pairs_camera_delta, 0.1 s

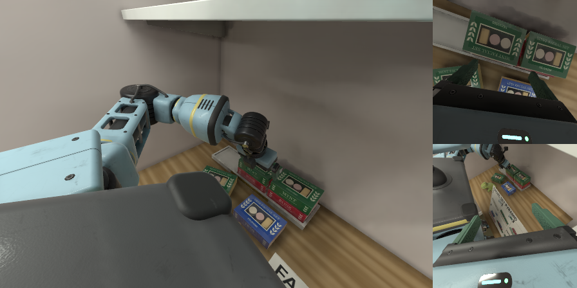R 256 180 -125, -21 -1 98, 96 -16 21, 110. L 149 80 577, 30 54 79, 71 42 -56, 110. Base. Head 59 37. Camera 559, 0 -80 -60

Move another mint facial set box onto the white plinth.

R: position x=+0 y=+0 z=+0 | L: position x=+3 y=-11 z=+11 rotation rx=+0.5 ry=-12.4 rz=-9.3
